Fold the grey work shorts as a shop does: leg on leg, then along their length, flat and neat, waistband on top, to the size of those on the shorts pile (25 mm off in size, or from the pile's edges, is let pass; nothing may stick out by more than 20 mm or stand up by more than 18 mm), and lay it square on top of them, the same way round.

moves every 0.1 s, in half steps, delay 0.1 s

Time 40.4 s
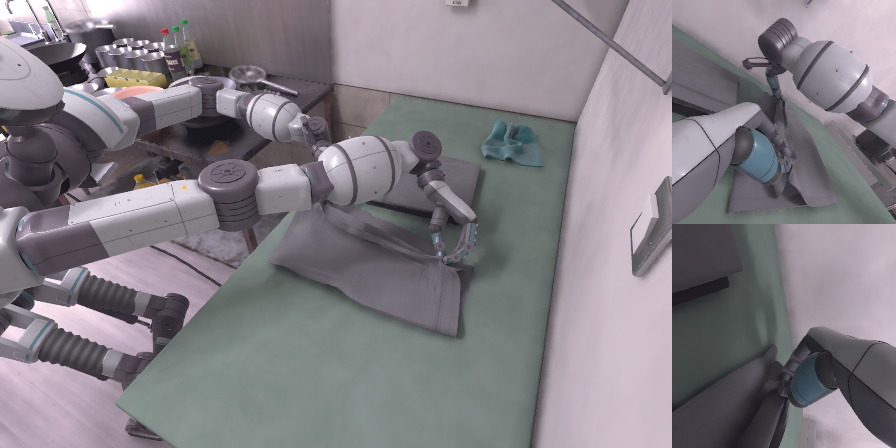C542 R557664398471567432592500460000t520554651i525571654m505567652e443617400 L484662455463534414408500539000t522447650i529429654m506434652e381634566

R506502505507500495500e517498464 L506508515
R506504505509500496500 L508510519
R503504505509498496500 L508512519e496514498
R502504506509500496500 L506510520e498516497
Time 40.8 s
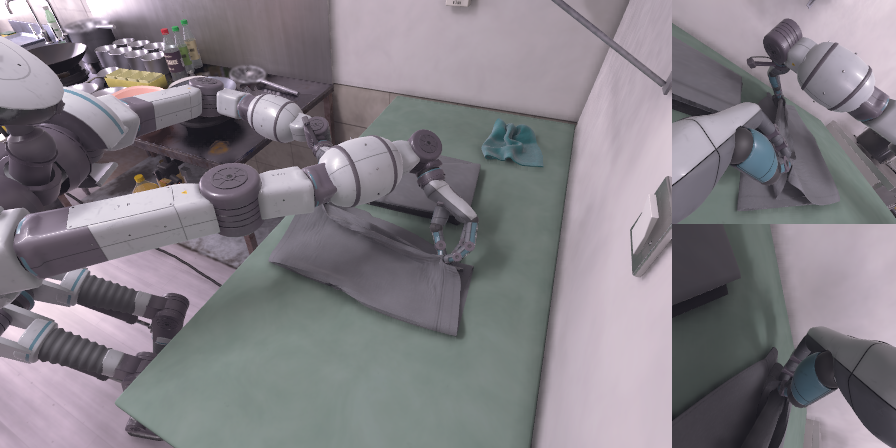C542 R557665400472570435592499460000t520554651i525571654m505567652e446616395 L485663458463534414408500539000t522447650i529429654m506434652e381635566

R502504503509500496500 L505508518e494514499
R502504506508500497500 L505506514e497508499
R502500503504500499500e503490493 L503504508e500502500
Re499490506 Le500498500
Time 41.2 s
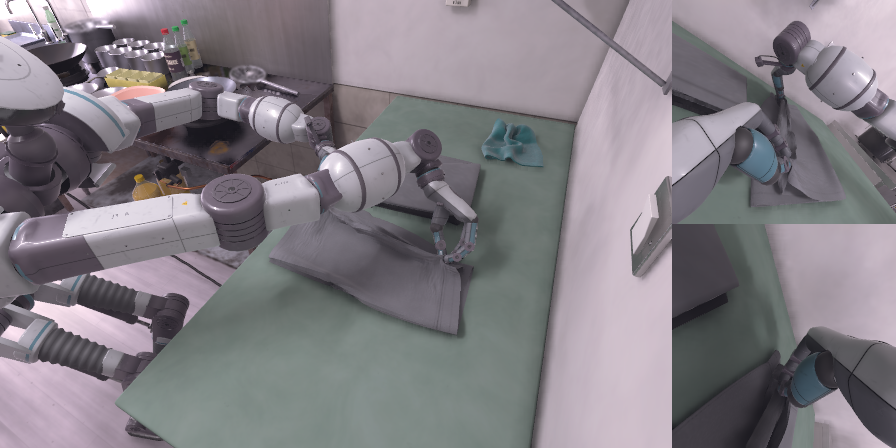C542 R558666401475575439592499461000t520554651i525571654m505567652e449616386 L486665461463534414408500539000t522447650i529429654m506433652e380638566

hold
hold
hold
Lt504473488i500523491
Rt504519492i504482493m501496499 L499500503t503481492i500517493m500503498
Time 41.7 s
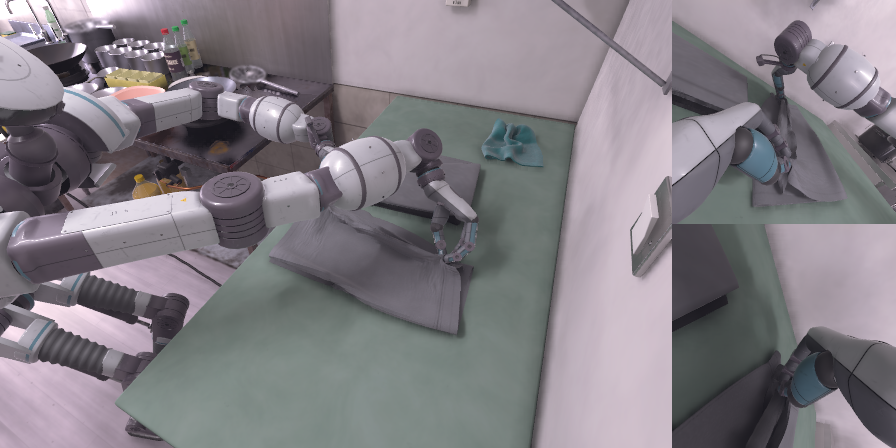C542 R558666401474575440592500461000t520554651i525571654m505567652e448615387 L486665461463534414408500539000t522447650i529429654m506433652e380638566

Rt502501499i504493498m501502501 L501500504t501498499i501506498m500497501
R500498500t501491502i503500500m500504502 Lt500508502i501500500m500495502
Rt499486502i502505500m500508502 L502500503t500513503i501495501m500492502
R500498500t499488503i501503501m500505502 Li500497501m500495502
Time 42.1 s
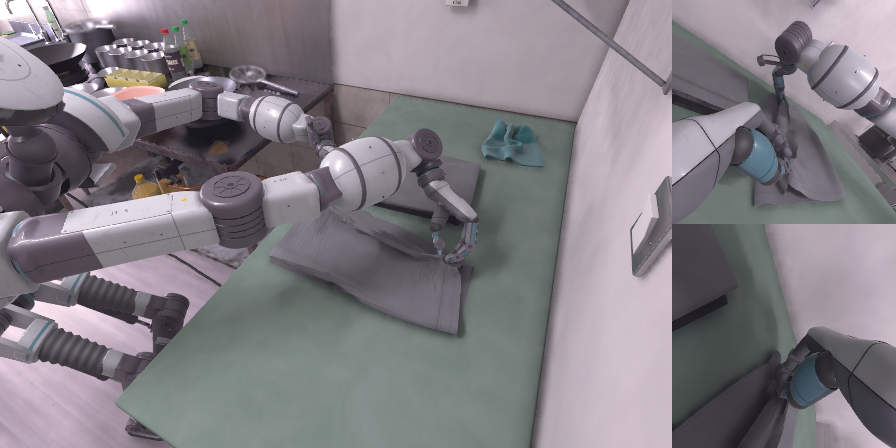C542 R558666401474575440592500461004t522547652i529571654m506571654e448615387 L487665462463534414408500539004t522453652i530429654m506428654e380638566

R500498500t500491502i501506501m500505501 L501500502t500509501i500494500m500495500
Rt500497500i500502500m500502500 L501500502t500502500i500499500m500499500
Rt500497500i500505500m500505500 L502500503t500503500i500496500m500497500
Rt500501500i499500500m500500499 Lt500501500i500499500m500499500
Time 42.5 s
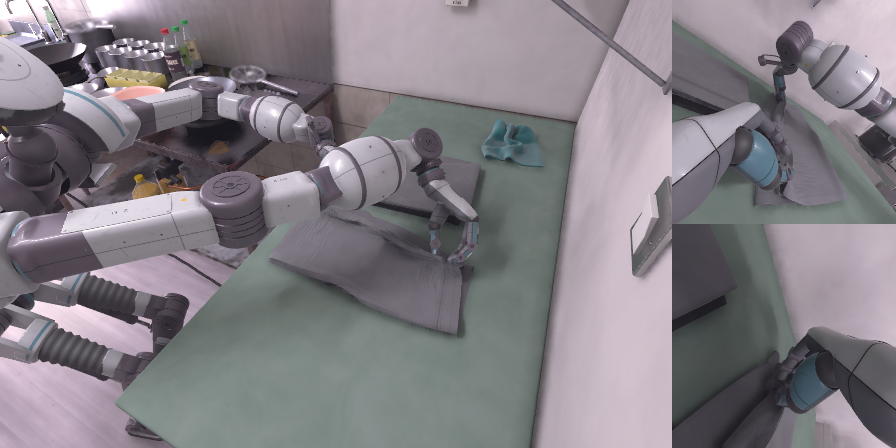C542 R558665401474575440592500461016t521539653i530576655m506576654e449615387 L487665463463534414408500539015t522460653i530424655m506424654e380638566

R500498500t500498500i500503500m500503500 L499500503t500504500i500496500m500496500
Ri500501500m500501500 L501498504t500501500i500499500m500499500
R501496504503500498500t500495500i500505500m500505501 L503494508503500498500t500504500i500496500m500496500
R503494508508500497500t500499500i500501500m500501500 L503490512508500497500t500501500i500499500m500499500
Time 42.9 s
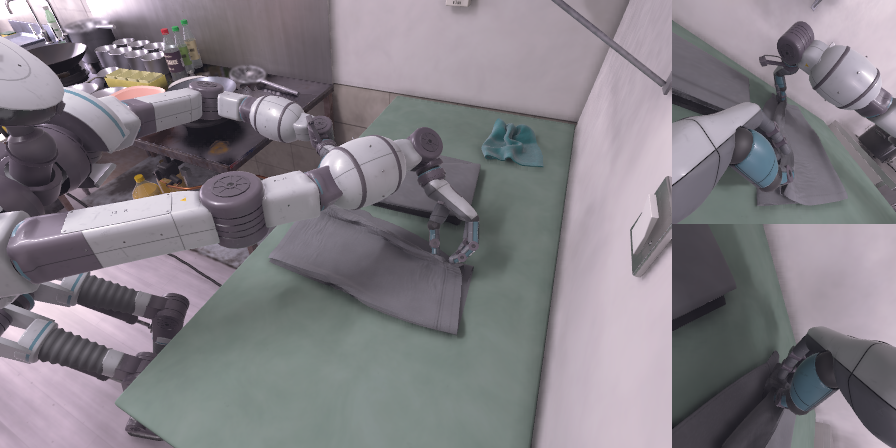C542 R558665401474575440592500461020t521538653i530578655m506578654e449615386 L487665463463534414408500539021t521463653i530421655m506421655e380637566

R504490509509500496500t500497500i500503500m500503500 L505484518511500495500t500504500i500496500m500496500
R505488511511500495500t500499500i500501500m500501500 L507480522514500493500t500501500i500499500m500499500
R503486512513500494500t500496500i500504500m500504500 L507476522516500492500t500504500i500496500m500496500
R504482509515500494500t500499500i500501500m500501500 L508474519519500492500t500501500i500499500m500499500
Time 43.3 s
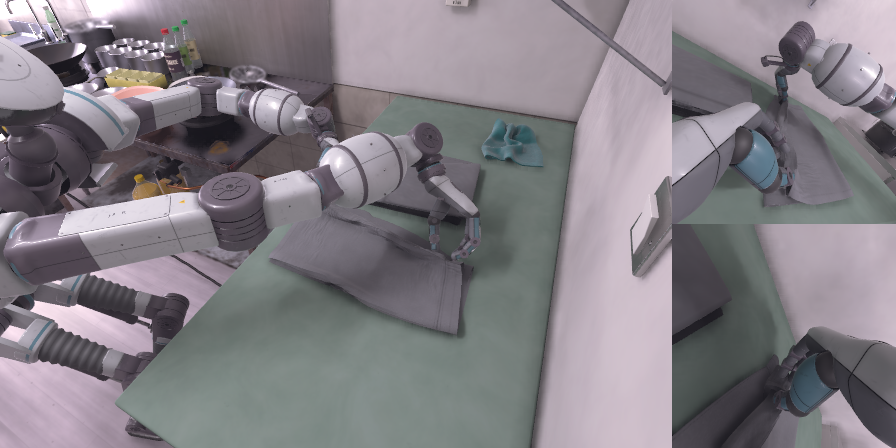C542 R559663404477581446592500461027t521535653i530582655m506582655e450612382 L489661468465544418408500539027t521466653i530418655m506418655e380633567

R503478508517500493500t500496500i500504500m500504500 L507472517520500491500t500504500i500496500m500496500
R502474506517500493500t500499500i500501500m500501500 L506468513522500490500t500506500i500494500m500494500
R498472504519502492500t500496500i500504500m500504500 L505466511523500491500t500510500i500491500m500490500
R496472501519502492500t500493500i500506500m500506500 L504462509525500490500i500492500
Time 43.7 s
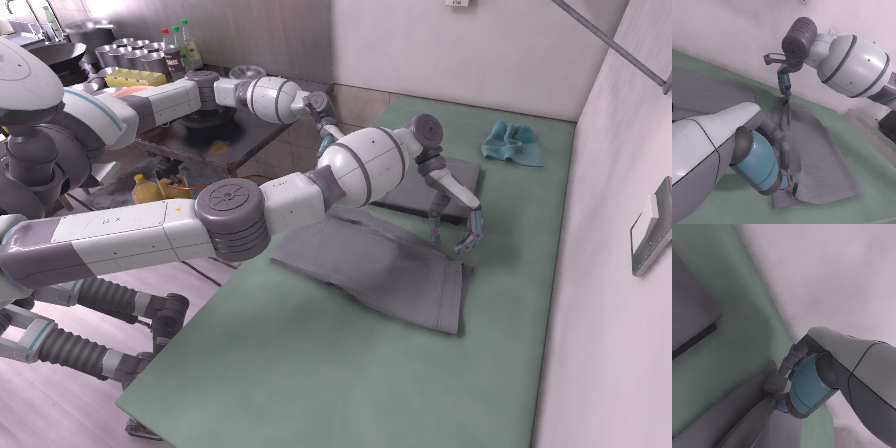C542 R560659406481587454592500461032t521532653i530584655m506584655e452610374 L490657471468556424408500539037t521471653i530413655m506413655e379629568

R494470495520500491500t500491500i500509500m500509500 L503460508524500489500e502468503
R493466490522500493500 L505460507524500489500e502468503
R491462487522500493500 L503460505525502490500
R488462486520500494500m500501500 L504460502525502490500
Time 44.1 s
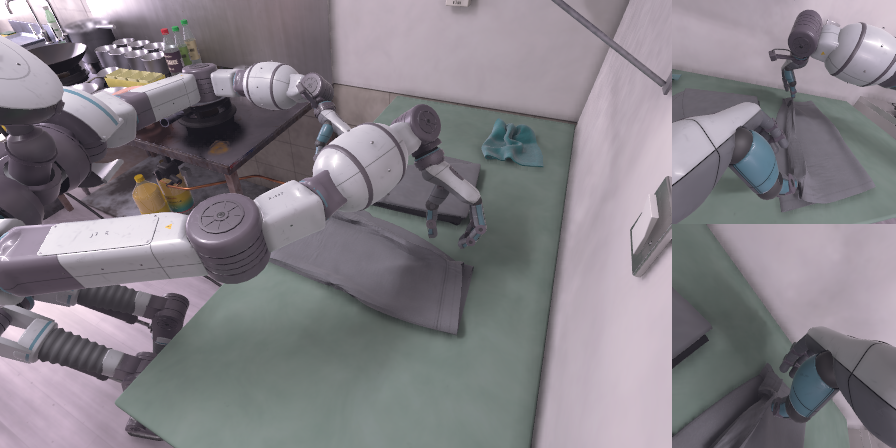C542 R558653405486594467592500461049t521524653i530593655m506593655e453608360 L491649473472571435408500539049t521477653i530407655m506407655e380623569

R488460482519500492500 L504460502524500489500
R485460479519500492500 L503460501522500490500
R484462477517500493500 L502462499520500491500
R484462477515500494500 L503464498520500491500
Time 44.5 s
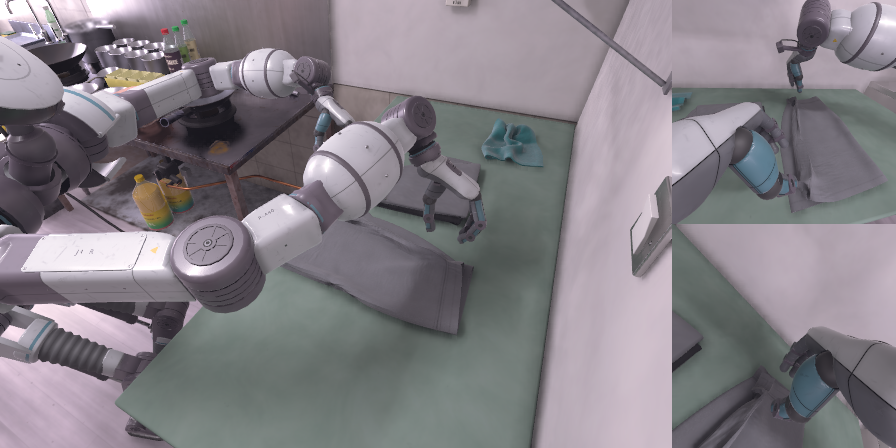C542 R556645402492598480592499461050t521523653i530593655m506593655e453606344 L492642474477582447408500539050t521477653i530407655m506407655e382619568

R485466479514502495500 L503470498519500492500
R485470479512502497500 L502474499515502494500
R488474482511500498500 L502476499513500494500
R490478482508500497500 L502482499511500495500
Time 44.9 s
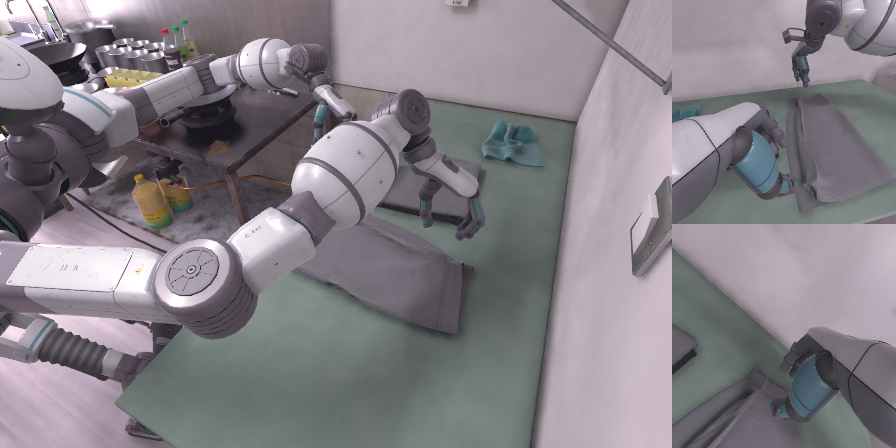C542 R553639398495599489592500460050t521523653i530593655m506593655e452605333 L492636474482589458408500540050t521477653i530407655m506407655e385616567

R493486490 L502488499
L500496500
hold
hold
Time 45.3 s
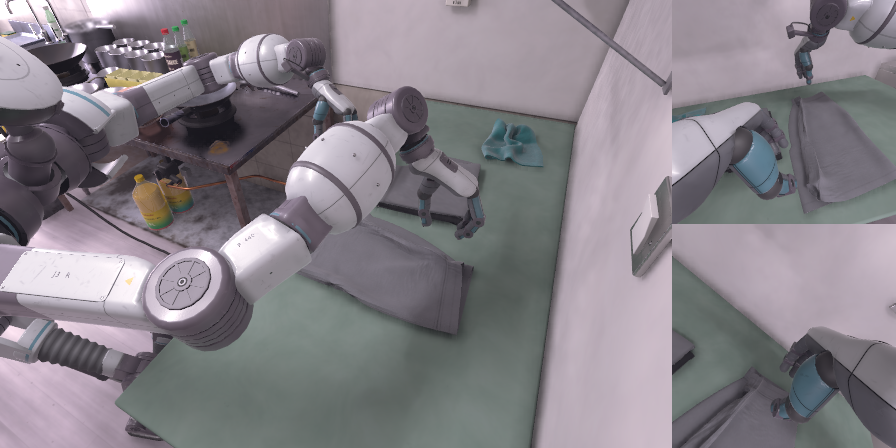C542 R552636396497600492592500460050t521523653i530593655m506594655e451605328 L493634474483591461408500539050t521477653i530407655m506407655e386615567

hold
hold
R503502501500496500500 L499500496502506499500
R506502501500494500500 L502502492501510497500
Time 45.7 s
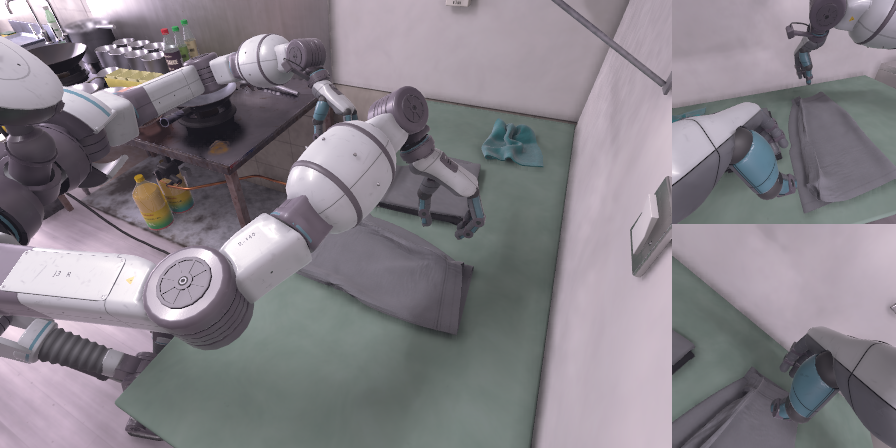C542 R552636396496600492592500460050t521523653i530593655m506594655e451605328 L492634474483591461408500540050t521477653i530407655m506407655e386615567

R506502501498492501500 L502502489501514497500e511500495
R504502499497490499500 L501502487502516496500e514498493
R506502501497488499500 L501500487504520495500e522498490
R507504500497488499500 L500500486504522495500
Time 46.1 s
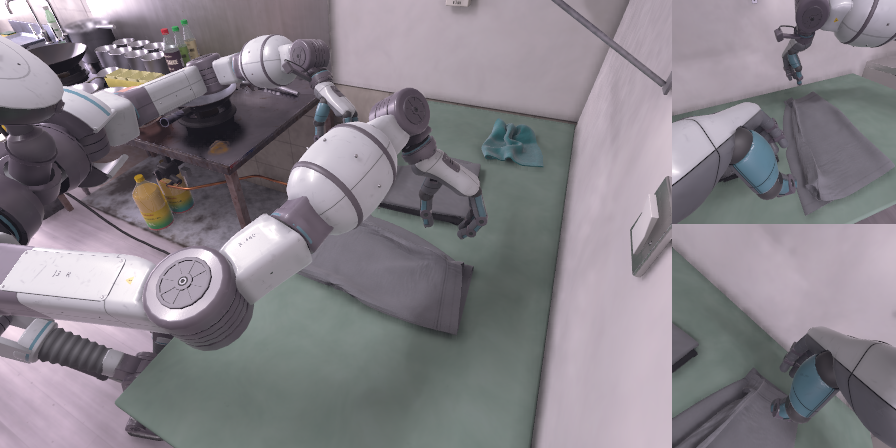C542 R553637397497599490594499467050t521523653i530593655m506594655e451605328 L493634472482592464413502549050t521477653i530407655m506407655e388615566

R507506500496488501500 L502502484502524496500
R508504502496486501500 L502504482502524496500
R508506502496484501500 L502506482504526495500
R507508500496484501500 L501506480504528492500
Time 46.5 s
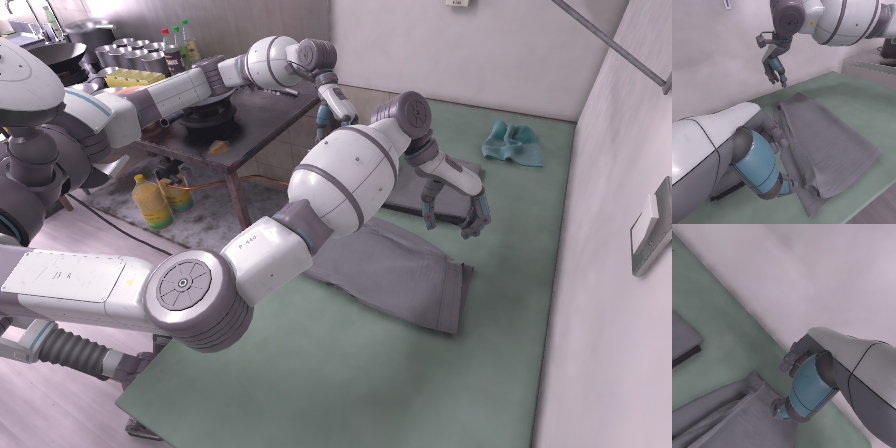C542 R554638397498599487597499476050t521523653i530593655m506594655e451605327 L493635469479593470423503563050t521477653i530407655m506407655e393616563

R509508499496482501500 L501506480504530492500
R509510499496482501500 L501508480504530495500
R508512502494480499500 L501510480504532495500
R508514502494480499500 L500510478504534492500
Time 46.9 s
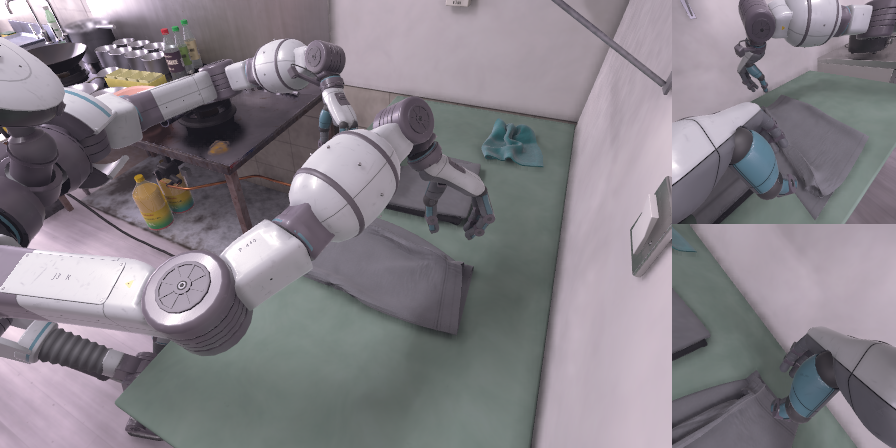C542 R556639397499599483599499488050t521523653i530593655m506594655e451606327 L493636465478595477438505578050t521477653i530407655m506407655e400618559

R508514502496480501500 L500512478504534492500e534506475
R507512500496480501500 L498512479504534492500e534502475
R506512498496480501500 L498514479505536494500e534502475
R504518499496480501500 L496518481507536493500
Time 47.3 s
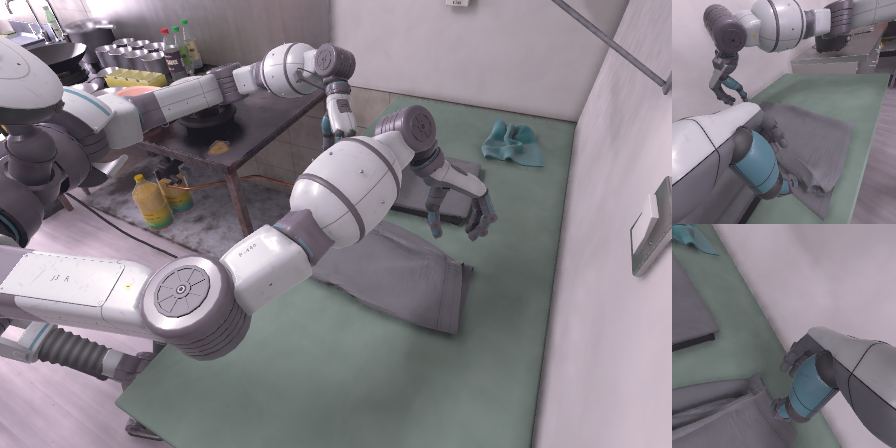C542 R558642397502598479600499503050t521523653i530593655m506594655e451606325 L493639461479597485459505591050t521477653i530407655m506407655e406620555

R507516500494480499500 L498516479504536492500
R506516501493478500500 L496516481504536492500
R503516501493478500500 L495518482504536492500
R503518501496480501500 L494518485507536493500
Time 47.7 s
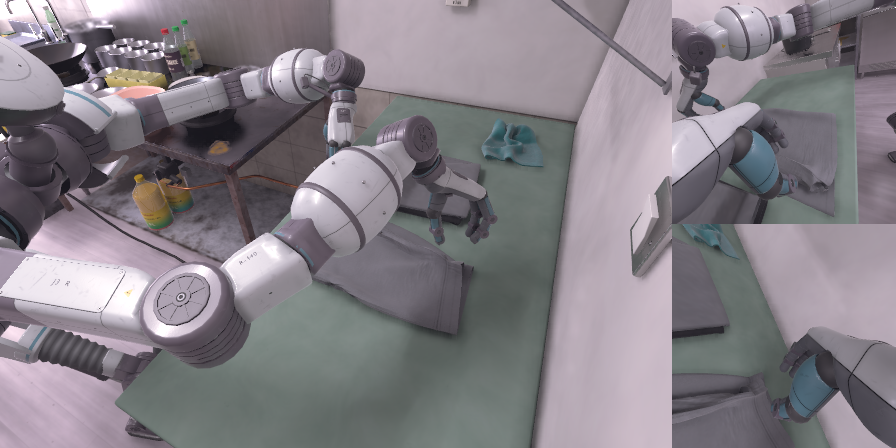C542 R559645396505597475598499518050t521523653i530593655m506594655e450608324 L492642457482598494484503599050t521477653i530407655m506407655e413621549

R503518498496480501500 L494518485504534492500
R503518498494480499500 L495518486504534492500
R502518499496480498500 L494522487502532492500e520506479
R500520500496482498500 L494522487500532493500e514502485
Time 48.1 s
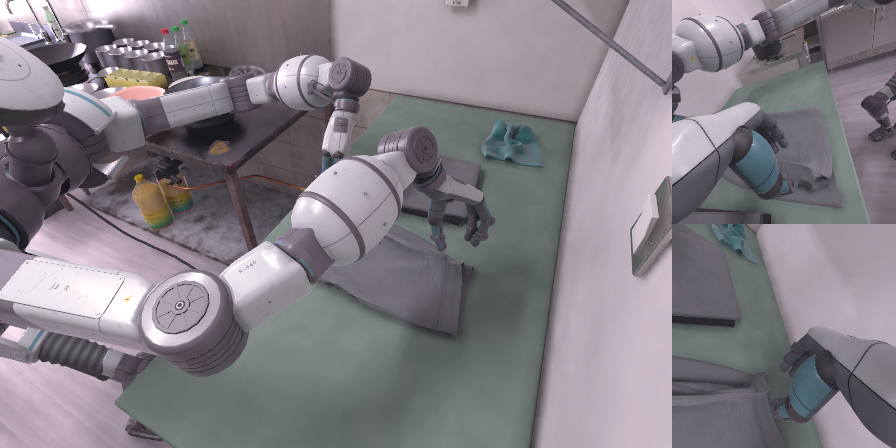C542 R560649396509595472595500532050t521523653i530593655m506594655e450610322 L491646455487599501509500600050t521477653i530407655m506407655e418623544

R502520499496484498500 L493524490497530492500e513508487
R500524500496484498500 L494526492497530492500e513516484
R502522499496484498500 L495528493498528494500e510516486
R502522499496484498500 L494528492498526494500e511514485
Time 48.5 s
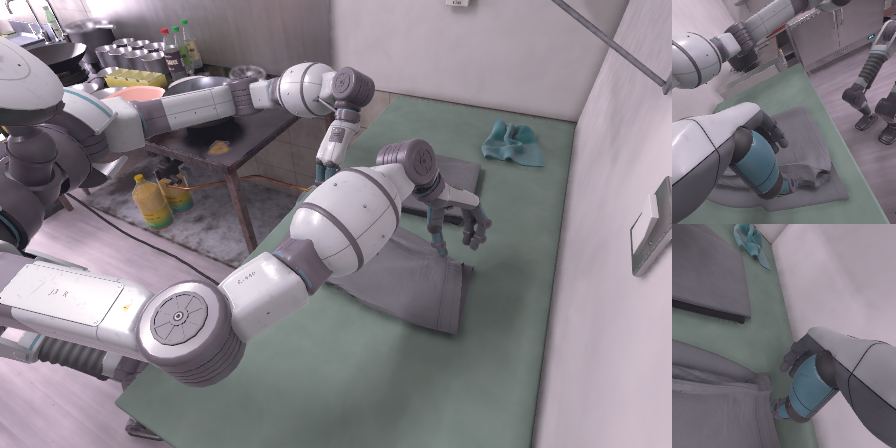C542 R560654396515594470590500544050t521523653i530593655m506594655e449613319 L490652453494600501532501595050t521477653i530407655m506407655e421626540

R502520499496486498500 L496528491498524494500e508510490
R500516500496488498500 L495524493498522494500
R498516501497488499500 L497522495499518496500
R500514500497488499500 L498522497498518497500
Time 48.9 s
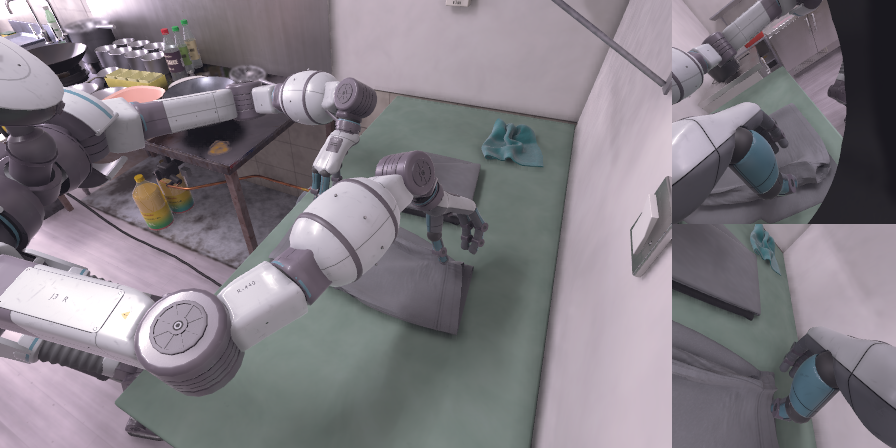C542 R561657396519593469586500551050t521523653i530593655m506594655e448615317 L489657451498600501546500589050t521477653i530407655m506407655e423628539

R500514500499490498500 L498520497498516497500
R500512500499494498500 L498516497499512498500
R499508498500496500500 L498508497501508497500
hold
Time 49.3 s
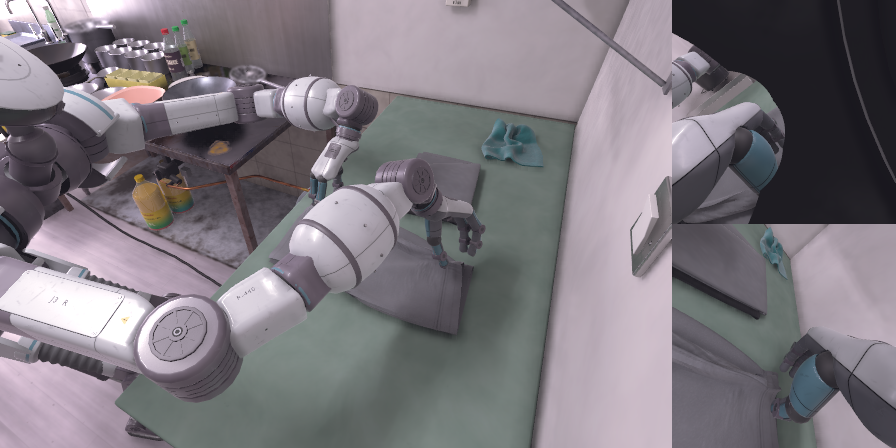C542 R561660396521593469582500557050t521523653i530593655m506594655e448616316 L489661450500600500555500584050t521477653i530407655m506407655e424630537

L500500500500500500500
hold
Ri500499500m500499500 Li500501500
R501504502 L500504500
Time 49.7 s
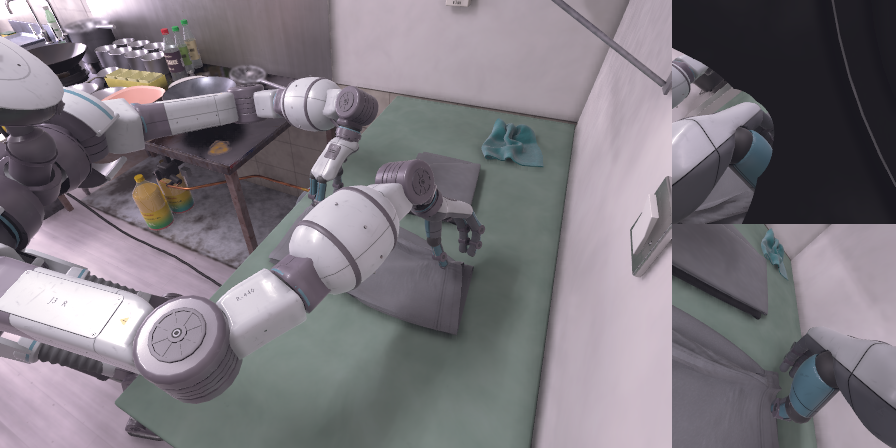C542 R561660396521593470582500557050t521523653i530593655m506593655e448616316 L489661450500600500555500584050t521477653i530407655m506407655e424630537

R500508500t501501500i500498500m500498500 L500508500t500499500i500502500m500501500
R500514500i500499500m500499500 L498512501i500501500
R500518500t500502500i500498500m500498500 L499516503t500498500i500502500m500502500
R501520502t500504500i500498500 L499518503t500497500i500502500
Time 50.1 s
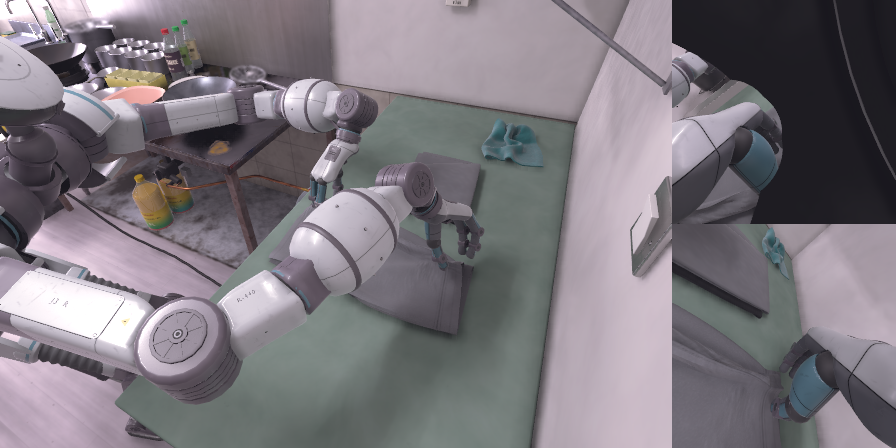C542 R561662396521593470582500557048t521524653i530592655m506592655e448617316 L489663451500600500555500584048t521476653i530408655m506408655e423631537

R501520502t500502500 L499518503t501493499i500505499m500502499
R500520500t500503500i500498500m500499500 L498518501t500499500i500501500m500501500
R500518500t500501500i500499500m500499500 L498518501t500495499i500504499m500502499
R500516500m500499500 L498514501t500501500i500499500m500501500
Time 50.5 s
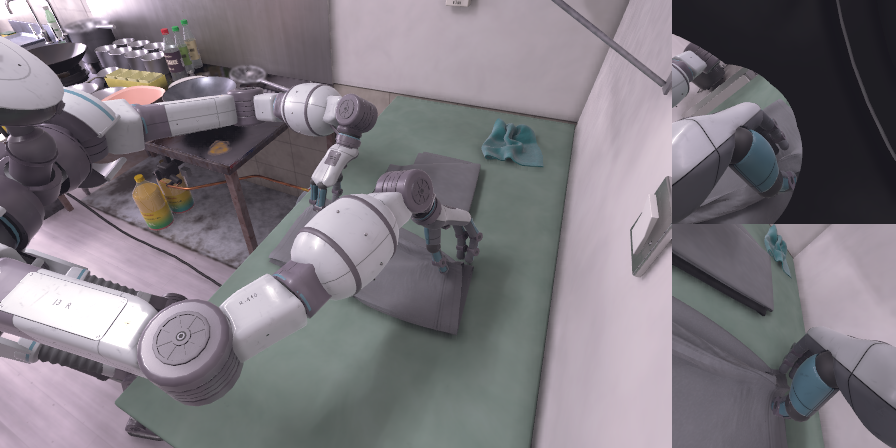C542 R561666396521593470582500557043t521526653i530589655m506590655e448619316 L489666451500600500555500584041t522472653i530411654m506409654e423632538

R500512500 L498510501
L500506500
R500502500
L500500500
